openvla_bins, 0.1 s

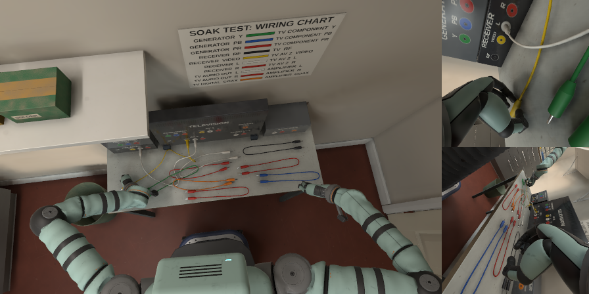R 331 145 1097, 7 -13 99, -98 -17 5, 8, tips 14 25 91, 15 54 92, 5 37 62. L -395 168 1219, -37 43 82, 46 85 -24, 8, tips 15 -25 90, 15 -54 91, 5 -36 62. Base. Camera 1218, 0 -28 -96

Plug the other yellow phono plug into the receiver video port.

128 128 128 128 128 128 26 128 128 128 128 128 128 128 128 128 128 128 128 128 128 128 7 128 128 128 128 128 128 128 128 128 128 128 128
